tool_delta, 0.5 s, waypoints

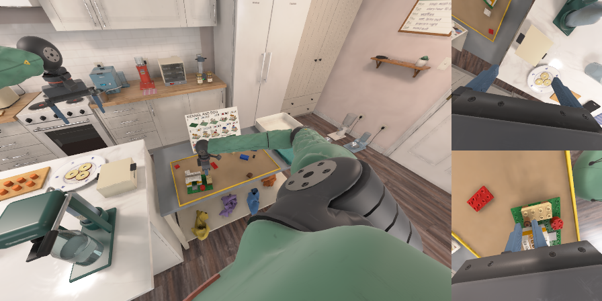R -121 759 605, 0 100 0, 22 0 -98, 21. L -561 313 534, 0 100 0, -71 0 -70, 110. Camera 846, 0 69 73, 100 0 0

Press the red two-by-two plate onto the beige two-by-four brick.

R435450470500501536511 L499500500
